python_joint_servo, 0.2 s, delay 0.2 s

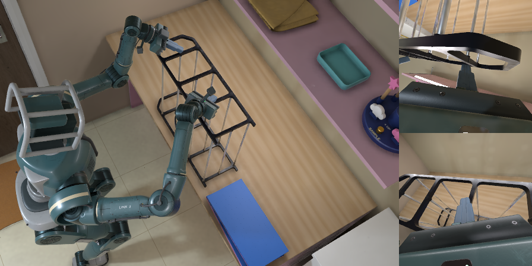R joints 111 25 -79 79 -100 61 29, 622 -18 434, 70 45 -55, 54 -84 0, 0. L joints 72 18 -2 96 41 -108 -2, 584 241 435, 79 -35 -51, 41 91 1, 0. Torso joints 309. Base. Camera 153 -779 1728, 25 43 -87, 93 -36 8
right.servo_j([1.930, 0.431, -1.377, 1.387, -1.740, 1.066, 0.506])
right.gripper.move(0.000)
left.servo_j([1.259, 0.322, -0.033, 1.676, 0.714, -1.877, -0.040])
left.gripper.move(0.000)
torso.move(0.309)
base.move(0.000, 0.000, 0.000)

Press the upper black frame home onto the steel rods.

right.servo_j([1.905, 0.437, -1.391, 1.407, -1.764, 1.042, 0.523])
left.servo_j([1.219, 0.359, -0.061, 1.692, 0.751, -1.832, -0.020])
